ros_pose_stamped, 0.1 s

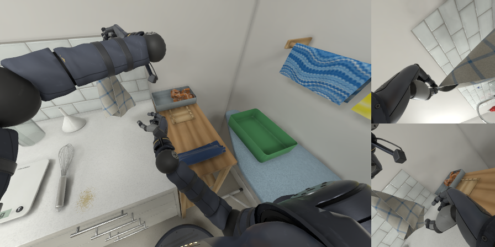R 551 -5 1070, 79 61 -7, 61 -79 0, 26, tips 15 18 124, 15 75 126, 6 44 74, -10 40 66, -22 39 60. L 683 84 1305, 22 97 -7, -97 22 -3, 0, tips 13 -41 124, 17 -51 125, 6 -45 63, -10 -43 56, -22 -42 51. Base. Head -20 46. Camera 126 -28 1442, 66 -24 -72, -34 -94 0
right_pose: {position: {x: 0.5510, y: -0.0054, z: 1.0705}, orientation: {x: -0.690, y: -0.237, z: -0.647, w: 0.222}}
right_gripper: {position: 0.0259}
right_thumb: {thumb_x: 0.0151, thumb_y: 0.0184, thumb_z: 0.1242}
right_index: {index_x: 0.0152, index_y: 0.0751, index_z: 0.1257}
right_middle: {middle_x: 0.0064, middle_y: 0.0435, middle_z: 0.0743}
right_ring: {ring_x: -0.0098, ring_y: 0.0401, ring_z: 0.0659}
right_little: {little_x: -0.0217, little_y: 0.0391, little_z: 0.0595}
left_pose: {position: {x: 0.6835, y: 0.0836, z: 1.3050}, orientation: {x: -0.465, y: 0.565, z: 0.416, w: 0.540}}
left_gripper: {position: 0.0000}
left_thumb: {thumb_x: 0.0129, thumb_y: -0.0414, thumb_z: 0.1245}
left_index: {index_x: 0.0173, index_y: -0.0507, index_z: 0.1255}
left_middle: {middle_x: 0.0064, middle_y: -0.0448, middle_z: 0.0628}
left_ring: {ring_x: -0.0101, ring_y: -0.0433, ring_z: 0.0557}
left_little: {little_x: -0.0219, little_y: -0.0418, little_z: 0.0507}
base: {forward: 0.0000, left: 0.0000, turn_left: 0.000}
head: {pan: -0.350, tilt: 0.797}

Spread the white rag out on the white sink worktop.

right_pose: {position: {x: 0.5510, y: -0.0053, z: 1.0706}, orientation: {x: -0.690, y: -0.237, z: -0.647, w: 0.222}}
right_gripper: {position: 0.0262}
right_thumb: {thumb_x: 0.0145, thumb_y: 0.0182, thumb_z: 0.1247}
right_index: {index_x: 0.0152, index_y: 0.0750, index_z: 0.1257}
right_middle: {middle_x: 0.0064, middle_y: 0.0436, middle_z: 0.0744}
right_ring: {ring_x: -0.0099, ring_y: 0.0400, ring_z: 0.0655}
right_little: {little_x: -0.0215, little_y: 0.0391, little_z: 0.0596}
left_pose: {position: {x: 0.6821, y: 0.0870, z: 1.3068}, orientation: {x: -0.503, y: 0.585, z: 0.399, w: 0.495}}
left_thumb: {thumb_x: 0.0179, thumb_y: -0.0661, thumb_z: 0.1137}
left_index: {index_x: 0.0212, index_y: -0.0263, index_z: 0.1136}
left_middle: {middle_x: 0.0064, middle_y: -0.0446, middle_z: 0.0631}
left_ring: {ring_x: -0.0102, ring_y: -0.0430, ring_z: 0.0557}
left_little: {little_x: -0.0212, little_y: -0.0409, little_z: 0.0514}
